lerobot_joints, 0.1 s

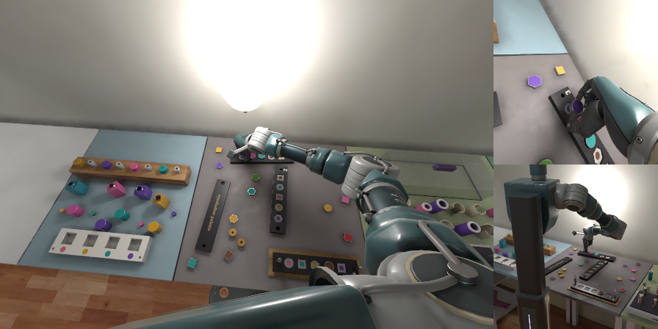R joints 46 31 -73 75 34 -40 36, 607 -78 40, 0 1 -100, 94 35 0, 14, tips 17 27 106, 18 67 108, 7 45 63, -10 42 56, -22 42 51. Torso joints 826. Base. Camera 123 -15 753, 51 -9 -85, -17 -99 0
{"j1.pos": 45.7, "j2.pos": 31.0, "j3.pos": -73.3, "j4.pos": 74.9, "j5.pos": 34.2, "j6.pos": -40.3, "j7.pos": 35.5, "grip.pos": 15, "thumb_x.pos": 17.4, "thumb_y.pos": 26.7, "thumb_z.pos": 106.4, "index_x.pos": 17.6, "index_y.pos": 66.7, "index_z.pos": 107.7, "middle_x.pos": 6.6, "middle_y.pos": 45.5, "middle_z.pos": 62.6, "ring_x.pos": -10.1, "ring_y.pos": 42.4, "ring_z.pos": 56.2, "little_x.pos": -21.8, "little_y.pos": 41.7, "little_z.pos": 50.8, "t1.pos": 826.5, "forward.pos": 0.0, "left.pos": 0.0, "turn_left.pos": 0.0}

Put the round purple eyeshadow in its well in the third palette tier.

{"j1.pos": 45.4, "j2.pos": 29.9, "j3.pos": -73.4, "j4.pos": 72.2, "j5.pos": 34.1, "j6.pos": -38.5, "j7.pos": 34.8, "grip.pos": 0, "thumb_x.pos": 17.8, "thumb_y.pos": 32.3, "thumb_z.pos": 104.7, "index_x.pos": 18.3, "index_y.pos": 60.9, "index_z.pos": 106.0, "middle_x.pos": 6.6, "middle_y.pos": 44.7, "middle_z.pos": 63.3, "ring_x.pos": -10.2, "ring_y.pos": 42.7, "ring_z.pos": 56.2, "little_x.pos": -21.4, "little_y.pos": 41.7, "little_z.pos": 50.7, "t1.pos": 826.5, "forward.pos": 0.0, "left.pos": 0.0, "turn_left.pos": 0.0}
